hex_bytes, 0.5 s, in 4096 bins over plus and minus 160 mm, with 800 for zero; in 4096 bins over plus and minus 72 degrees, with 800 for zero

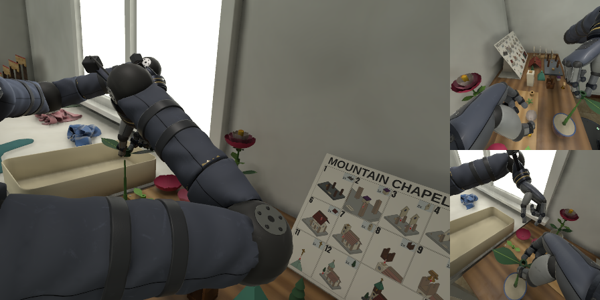R -198 249 614, -42 89 18, 40 0 92, 4, tips 15 34 124, 16 62 125, 7 44 66, -10 42 59, -22 40 54. L -157 252 766, -16 83 -53, -96 0 29, 16, tips 15 -25 124, 15 -69 125, 7 -43 74, -10 -40 66, -22 -39 59. Camera 503, 4 35 94, 99 -11 0

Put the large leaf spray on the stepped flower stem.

7E17DE89E800800800FFF8008008008008008008007FF8178017FF80C80980080C800800800800800800D4B800800800800800800800800800800800800800800800
